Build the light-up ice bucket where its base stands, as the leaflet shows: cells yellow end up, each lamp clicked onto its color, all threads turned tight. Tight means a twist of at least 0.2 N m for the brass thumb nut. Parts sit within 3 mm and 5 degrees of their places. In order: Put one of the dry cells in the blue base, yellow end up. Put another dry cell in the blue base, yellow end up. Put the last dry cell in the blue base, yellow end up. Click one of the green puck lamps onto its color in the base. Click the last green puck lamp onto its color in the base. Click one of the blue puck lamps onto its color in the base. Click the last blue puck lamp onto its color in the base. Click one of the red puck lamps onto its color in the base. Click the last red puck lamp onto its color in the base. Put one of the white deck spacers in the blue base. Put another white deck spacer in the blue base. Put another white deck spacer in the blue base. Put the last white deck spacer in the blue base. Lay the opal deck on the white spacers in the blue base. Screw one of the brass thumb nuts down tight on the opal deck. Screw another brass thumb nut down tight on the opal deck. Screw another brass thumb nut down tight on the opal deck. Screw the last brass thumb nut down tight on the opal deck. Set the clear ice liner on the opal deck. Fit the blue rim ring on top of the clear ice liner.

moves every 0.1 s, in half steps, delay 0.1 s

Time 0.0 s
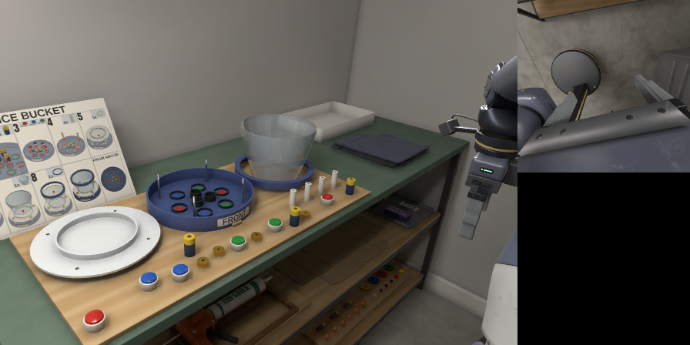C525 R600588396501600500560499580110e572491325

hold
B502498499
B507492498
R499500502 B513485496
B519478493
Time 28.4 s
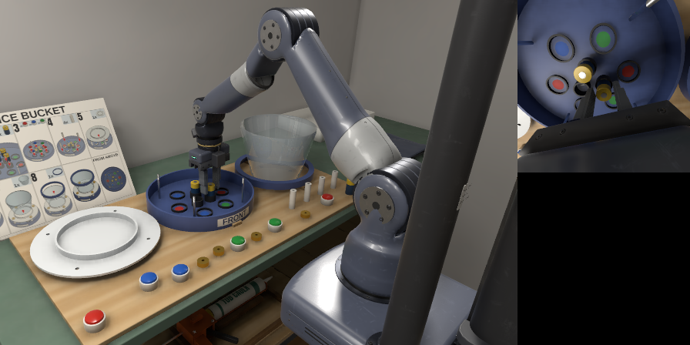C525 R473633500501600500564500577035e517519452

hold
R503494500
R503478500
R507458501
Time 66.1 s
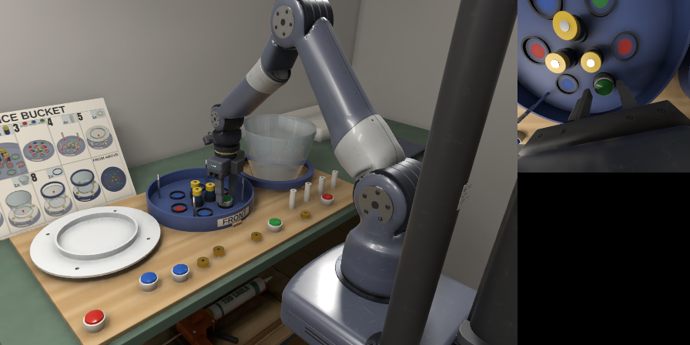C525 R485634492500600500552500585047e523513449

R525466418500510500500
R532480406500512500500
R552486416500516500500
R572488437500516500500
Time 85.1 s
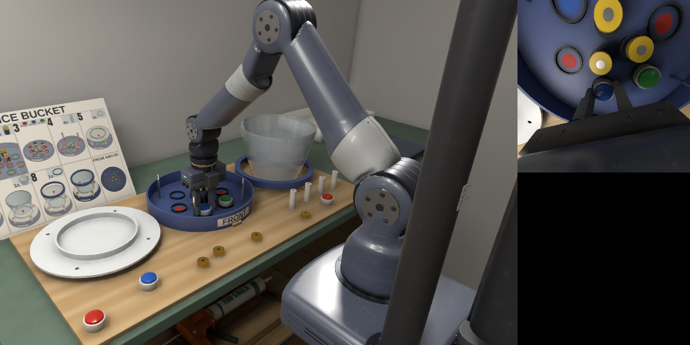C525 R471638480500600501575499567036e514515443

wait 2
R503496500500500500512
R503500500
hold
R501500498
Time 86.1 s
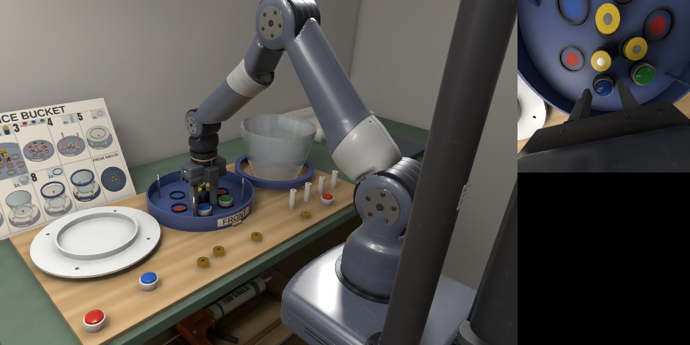C525 R471633480500600501575499567048e516513442

R497408478
R490424457500500500507
R481456430500498500500
R475490408
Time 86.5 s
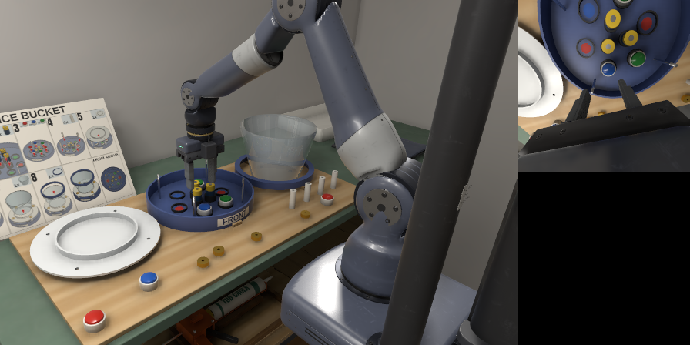C525 R469614471500600501574499567055e523503431

R475512402497498500500
R476520400497498500500
R476522400500498500500
R475522402500498500500
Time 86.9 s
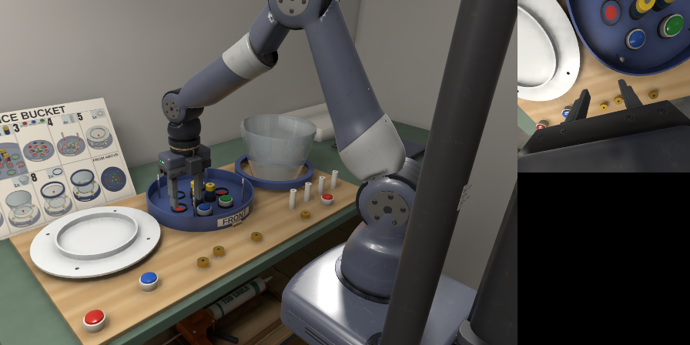C525 R463618452500600501573500568055e521502424

R473522401499498502500
R474524399497498500500
R475524402497498500500
R475524402499498502500
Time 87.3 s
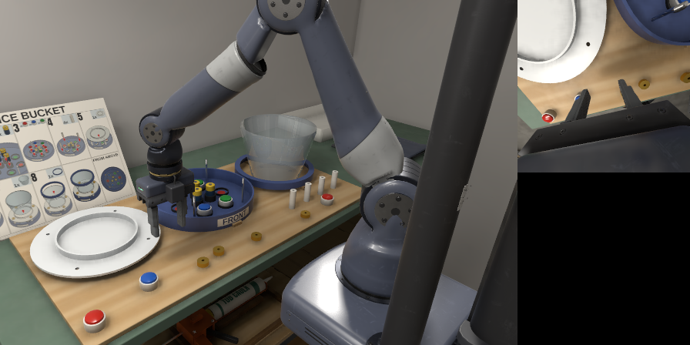C525 R457623430500600500572500569055e515503415

R477524412499498502500
R482524428
R487522455499498502500
R496518476
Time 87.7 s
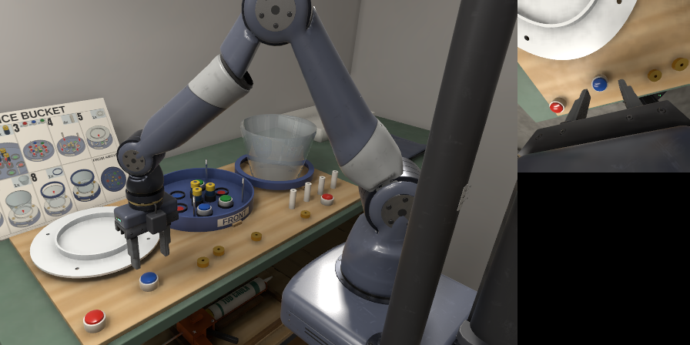C525 R452628411500600500571500570055e509506406

R501510493
hold
R502498501500500500500
hold
hold
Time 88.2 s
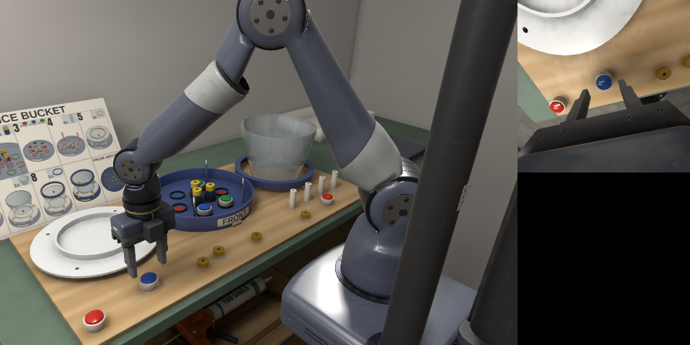C525 R451630410499600500571500570055e507507405

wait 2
R502510501
R502520501
R502532501
R503538500
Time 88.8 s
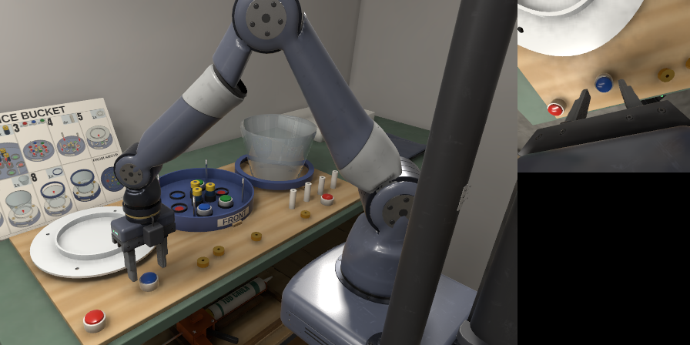C525 R451634410499600500571500570055e506508405

R503530500
R502518501
R502508501
hold
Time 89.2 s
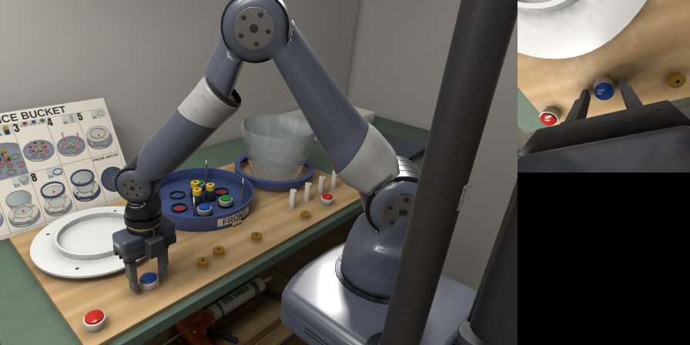C525 R451640410499600500571500570055e502512405

R503498500
R503498500500500500460
R502498501500500500460
R502498501500500500460
R503500500500500500460
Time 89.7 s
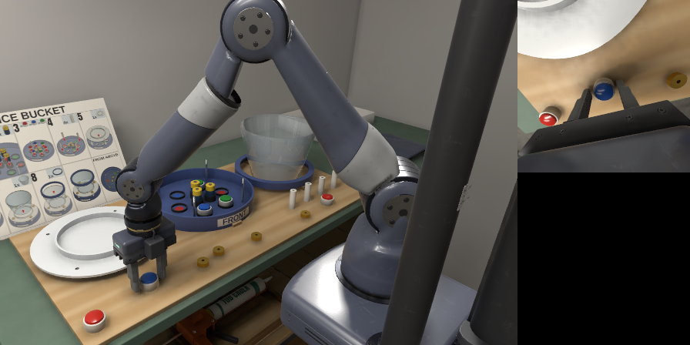C525 R451640410499600500571500570040e502512406

R503500500500500500463
hold
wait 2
R502484507
R502470517
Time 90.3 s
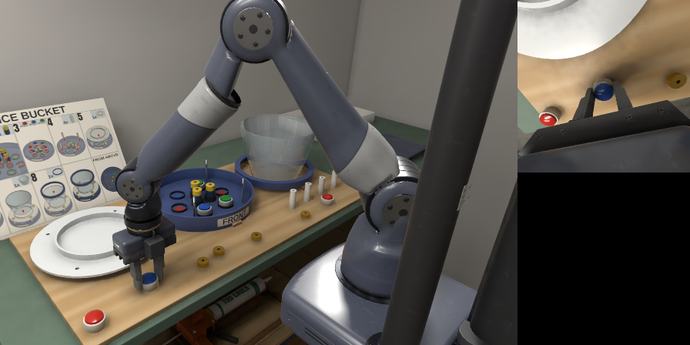C525 R451640410500600500571500570036e502512405

R500464548
R499466580
R498470600
R498474607
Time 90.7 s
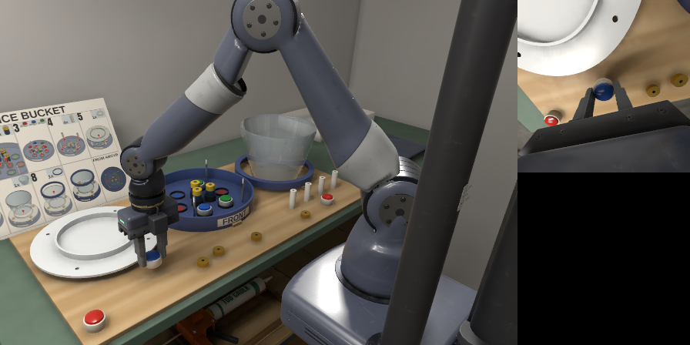C525 R451632422500600500571501570036e506509410

R499476608
R499478606
R499476606
R498476607
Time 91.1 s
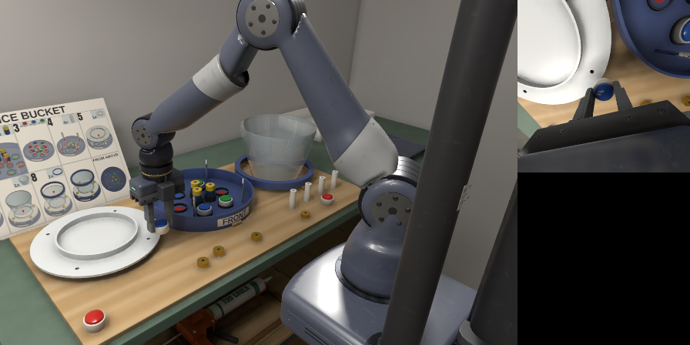C525 R450627446500600500571500570036e508510422

R499476606
R499476606
R499478606
R499478606
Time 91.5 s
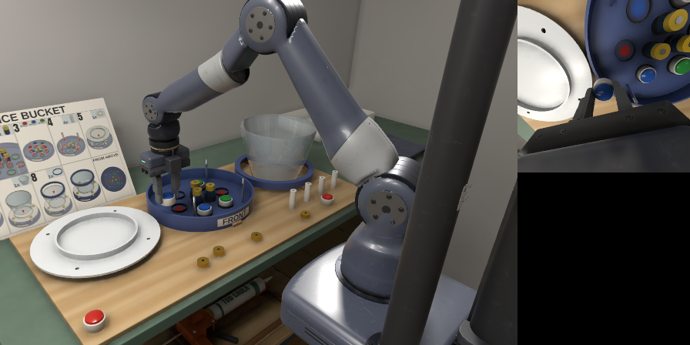C525 R450622473500600500571500570036e509515435

R498478604
R499482603
R499508596
R500536581
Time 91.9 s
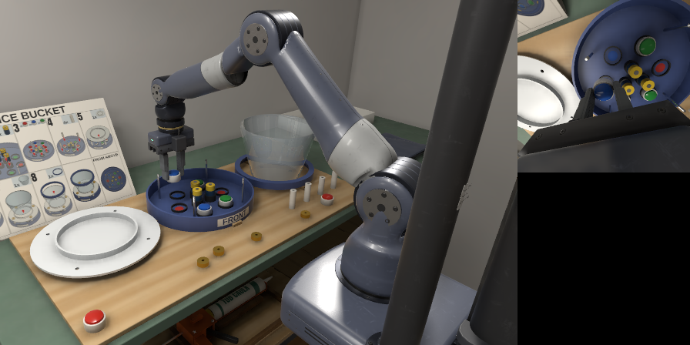C525 R449619493500600500571500570036e509521444

R500560553
R500570523
R501556506
R502536501
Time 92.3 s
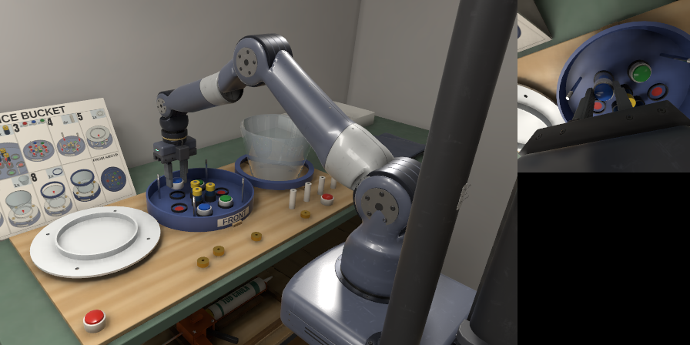C525 R449632503500600500571500570036e506532453

R503514500
hold
R501498498
hold
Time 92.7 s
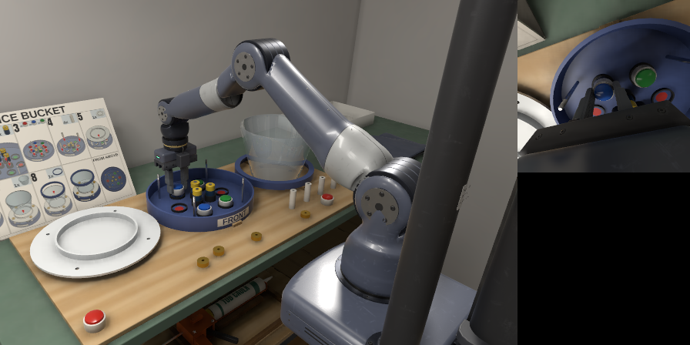C525 R449636503500600500571500570036e505535454

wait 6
R504496498
hold
hold
hold
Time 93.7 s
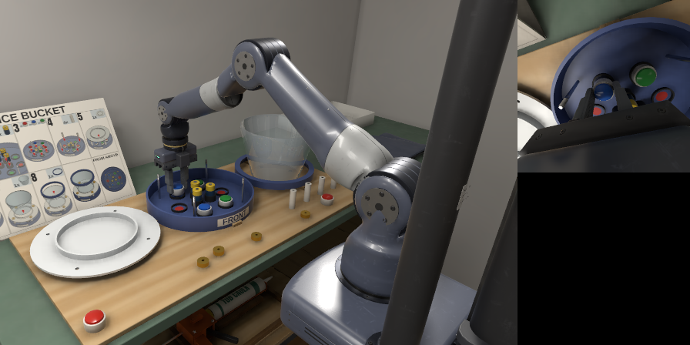C525 R449635503500600500571500570036e505534453

R500500500
hold
R500500500
R500504500
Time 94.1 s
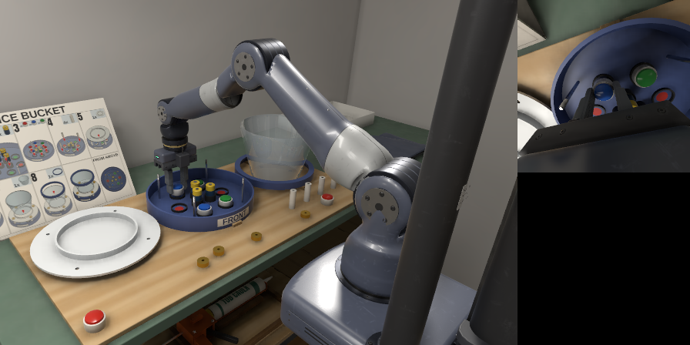C525 R449636503500600500571500570036e505535454

R502508501
R503510500
R503510500
R501510498
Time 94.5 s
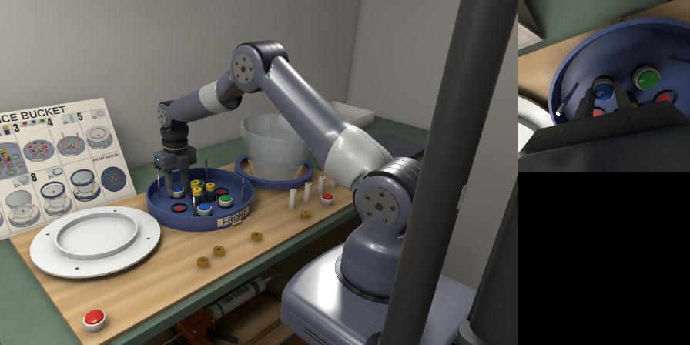C525 R449638503500600500571500570036e504536454

R501512498
R501516498
R501520498
R503526500
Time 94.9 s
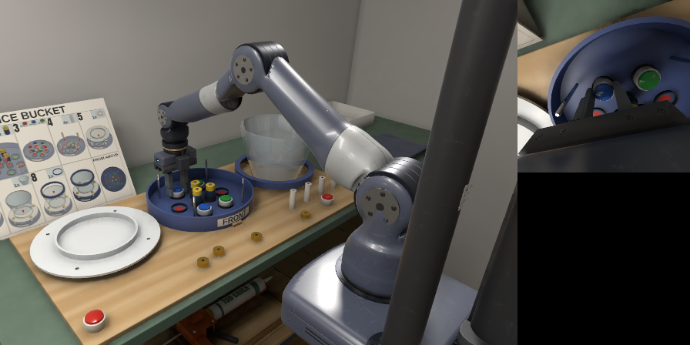C525 R449638503500600500571500570036e504536454

hold
R501522498
R501516498
R501512498
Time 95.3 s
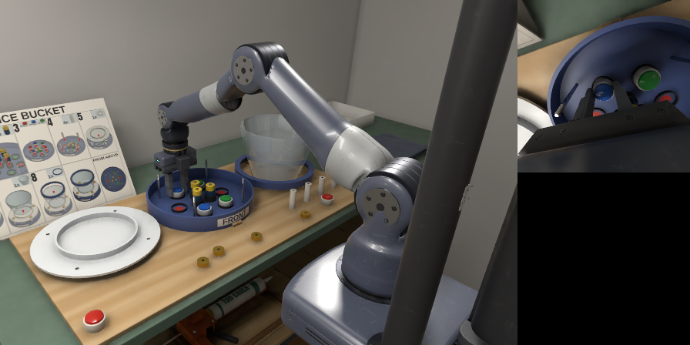C525 R449638503500600500571500570036e504537454

R501506498
R501502498
R501496498
hold
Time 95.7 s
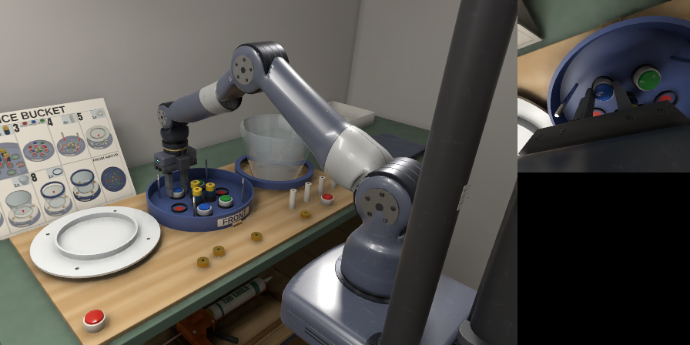C525 R449638503500600500571500570036e504536454

R501494498
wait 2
R501496498500500500512
R501498498
hold
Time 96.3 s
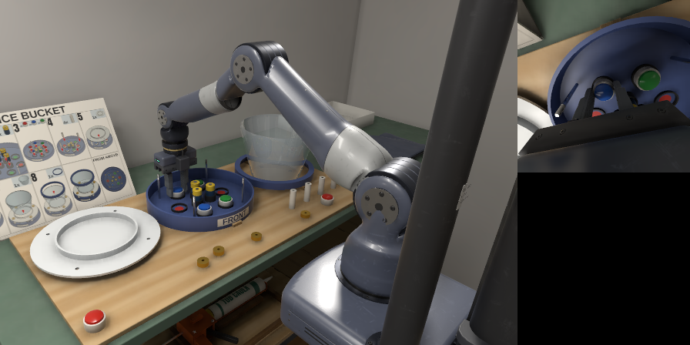C525 R449638503500600500571500570047e504536454

R502498501
R502484501
R504464501
R508434499
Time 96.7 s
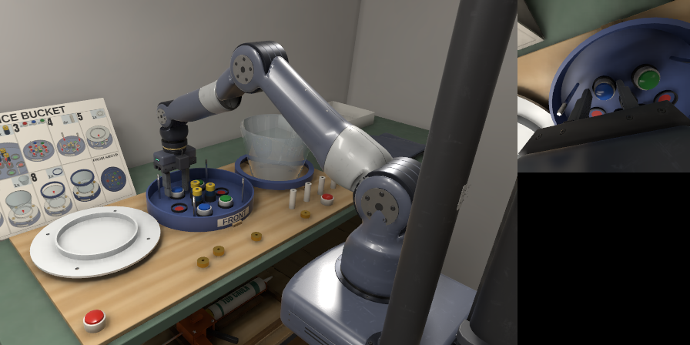C525 R449637503500600500571500570048e504536454

R518412499500500500507
R546416500
R576436500
R597462502
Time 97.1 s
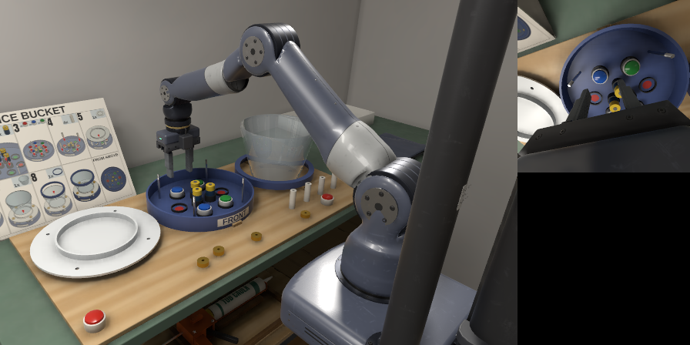C525 R454621503500600501571500570055e510525451

R607486502
R608498501
R610498502
R608498501
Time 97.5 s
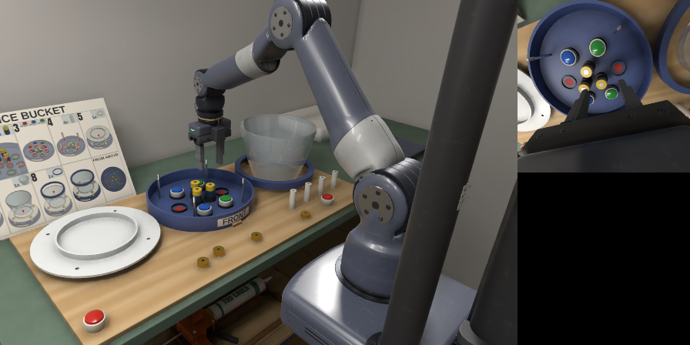C525 R476616504500600500571500570055e523512448

R610498502
R608498501
R610498502
R610500502
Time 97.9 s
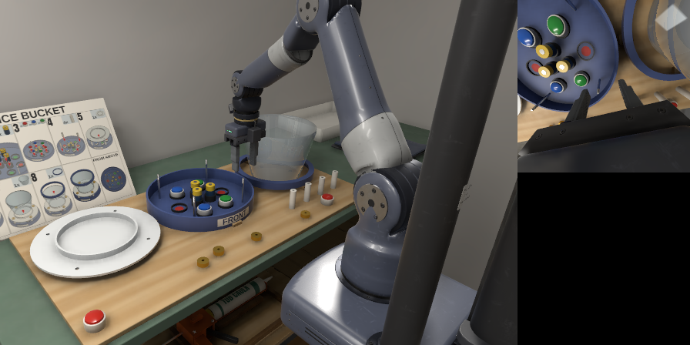C525 R500615504500600500571500570055e536505446

R608500501
R608500501
R610498502
R610498502
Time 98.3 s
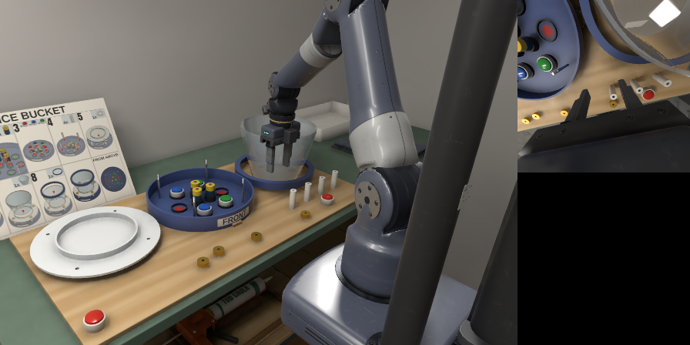C525 R527616505500600500571500570055e550500444

R609500503
R604514502
R597528502
R570550501
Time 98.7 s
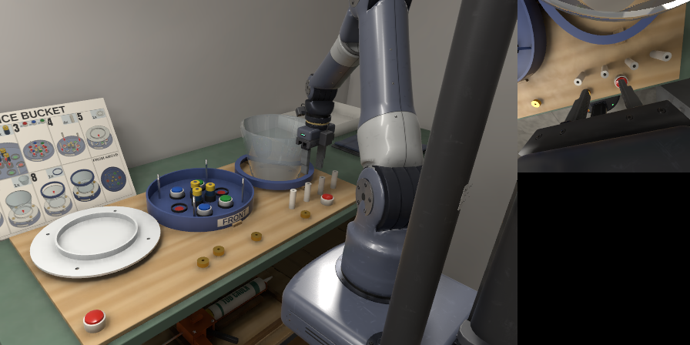C525 R548617505500600500571500570055e557499445

R544564499
R521556499
R506532499
R501514498
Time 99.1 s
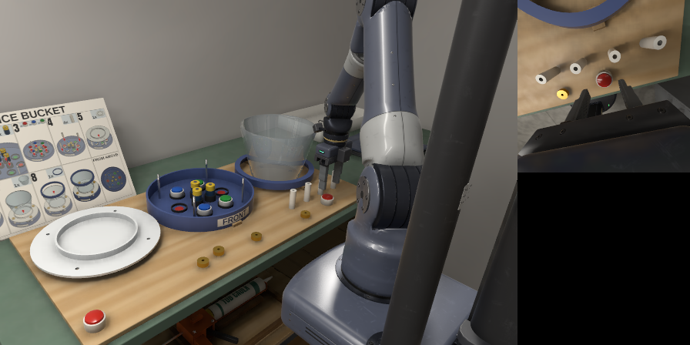C525 R559628505500600500571500570055e562503452

R500504500
hold
hold
hold
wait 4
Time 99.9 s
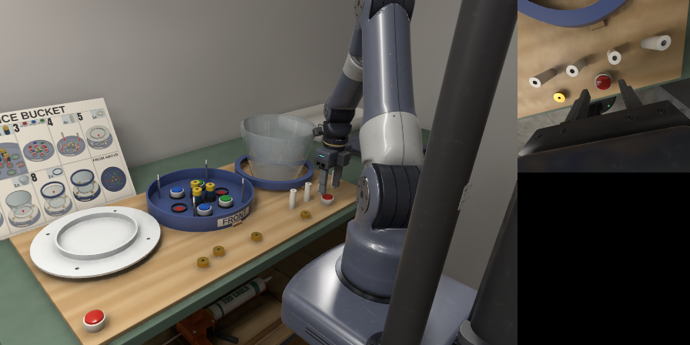C525 R558630505500600500571500570055e561504453

R498500499
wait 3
R500510500
R500520500
R501532498
R500538497
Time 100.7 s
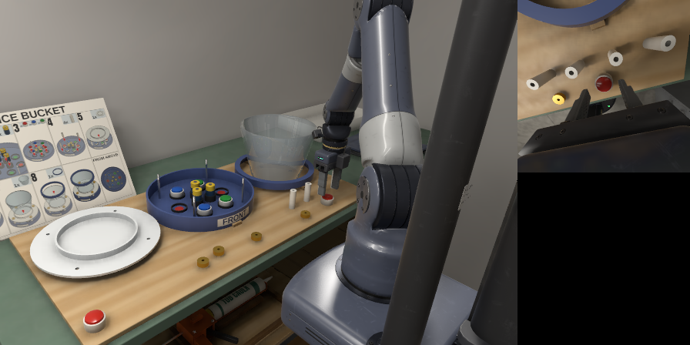C525 R558633505500600500571500570055e561505455

R500532497
R500520500
R500510500
hold
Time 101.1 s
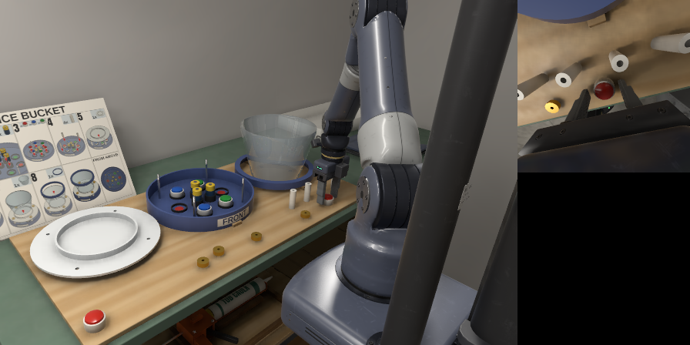C525 R558640505500600500571500570055e561509460

hold
R501498498500500500460
R501498498500500500460
R501498498500500500460
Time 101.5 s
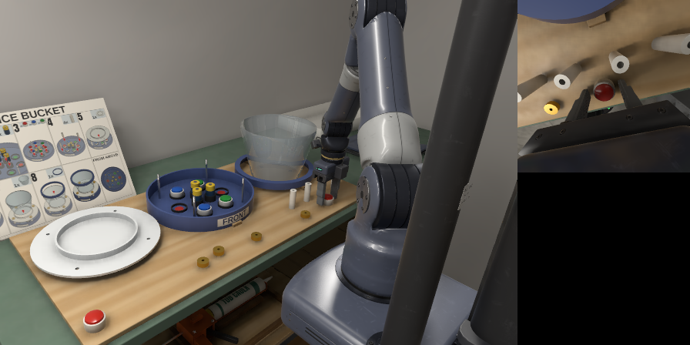C525 R558640505500600500571500570051e561509460

R500498500500500500460
R500500500
hold
hold
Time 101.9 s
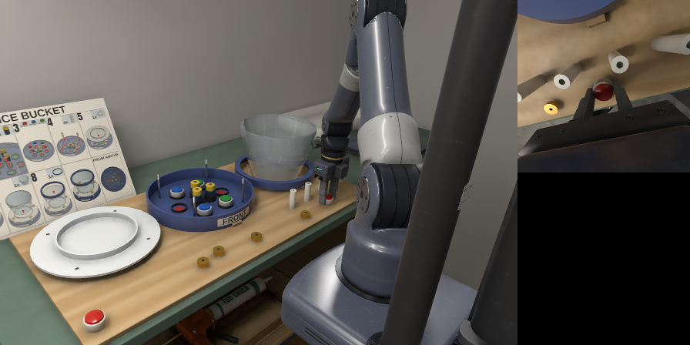C525 R558640505500600500571500570036e561509460

hold
R501482498
R500462497
R496434499
R486414499500502500500
R460414502500506500500
